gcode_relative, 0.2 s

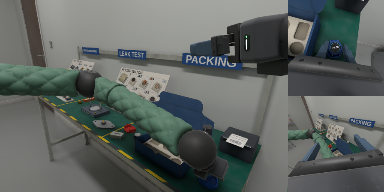R 581 -454 436, 58 81 -10, 81 -56 15, 110. L 721 -421 46, 67 2 -74, 2 -100 0, 46. Base. Camera 255 -556 438, 69 65 -31, 69 -73 1

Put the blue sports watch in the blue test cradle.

T2 G91 G1 X-1.3 Y0.0 Z-7.1 A-0.3 B0.4 C0.5 S34.0
